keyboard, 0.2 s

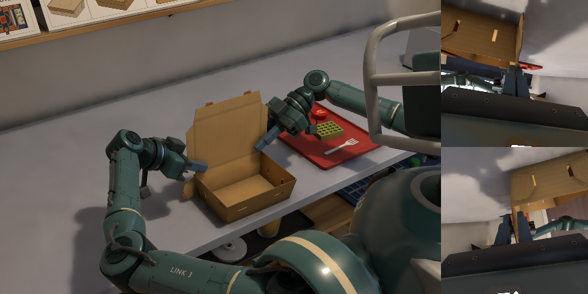R 89 704 1091, -72 52 -46, 53 0 -84, 12. L -43 710 1006, 72 53 45, -54 1 84, 1. Base. Camera 789, 0 55 84, 100 0 0

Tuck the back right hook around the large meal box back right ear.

R> a2 f1 s1 x12 L> x1
